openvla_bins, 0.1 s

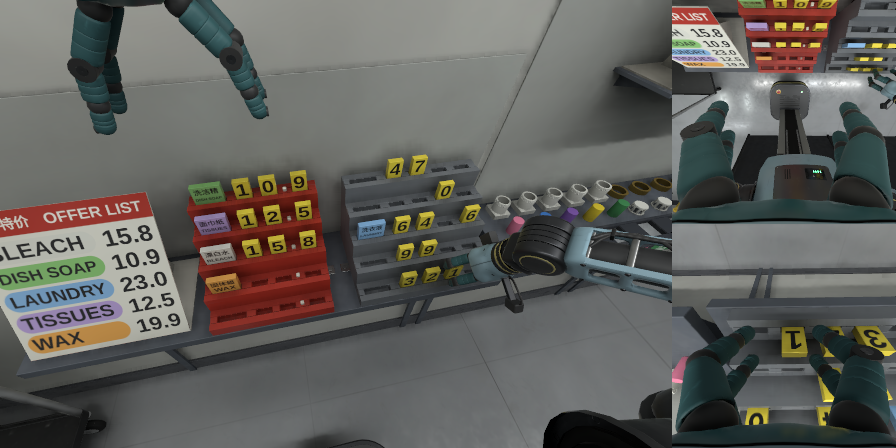R 283 102 637, -8 32 94, -98 15 -14, 59, tips 18 -38 131, 19 37 131, -19 38 131, -19 -38 131. L -141 -113 275, 0 66 75, 98 -15 13, 112, tips 19 66 131, 19 -66 131, -19 -66 131, -19 66 131. Base. Head -11 49. Camera 1421, 0 -66 -75

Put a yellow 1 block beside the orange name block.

128 129 129 128 128 128 134 128 128 128 128 128 128 128 128 128 128 128 128 128 128 128 128 128 128 255 128 128 128 128 128 128 128 128 128 128 128 128 128 128 128 128 128
